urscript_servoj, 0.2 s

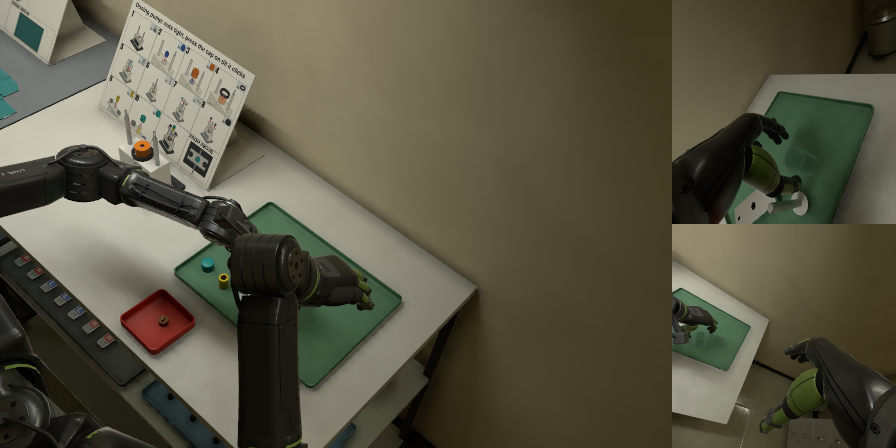R joints 102 64 -50 107 -95 110 -141, 418 -326 1227, 0 0 -100, 100 0 0, 96, tips 15 -12 123, 21 106 124, 4 106 125, -13 107 122, -28 104 102. L joints 73 8 -77 79 45 -70 47, 560 -79 903, 0 0 -100, -91 42 0, 58, tips 15 -10 125, 24 -84 126, 7 -83 125, -10 -40 66, -22 -39 59. Torso joints 405. Base. Camera 9 -709 2017, 50 46 -74, 75 -65 11
servoj([1.7881, 1.1095, -0.8726, 1.8713, -1.6653, 1.9187, -2.4619]) # right
rq_move(0) # right
set_thumb([0.015, -0.012, 0.123]) # right
set_index([0.021, 0.106, 0.124]) # right
set_middle([0.004, 0.106, 0.125]) # right
set_ring([-0.013, 0.107, 0.122]) # right
set_little([-0.028, 0.104, 0.102]) # right
servoj([1.2728, 0.1390, -1.3521, 1.3835, 0.7878, -1.2201, 0.8217]) # left
rq_move(100) # left
set_thumb([0.015, -0.010, 0.125]) # left
set_index([0.024, -0.084, 0.126]) # left
set_middle([0.007, -0.083, 0.125]) # left
set_ring([-0.010, -0.040, 0.066]) # left
set_little([-0.022, -0.039, 0.059]) # left
set_torso([0.405])
set_base([0.000, 0.000, 0.0000])

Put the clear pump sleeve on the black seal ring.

servoj([1.2560, 0.1364, -1.3724, 1.3629, 0.7733, -1.1897, 0.8288]) # left
rq_move(110) # left
set_thumb([0.015, -0.015, 0.125]) # left
set_index([0.024, -0.082, 0.126]) # left
set_middle([0.007, -0.081, 0.125]) # left
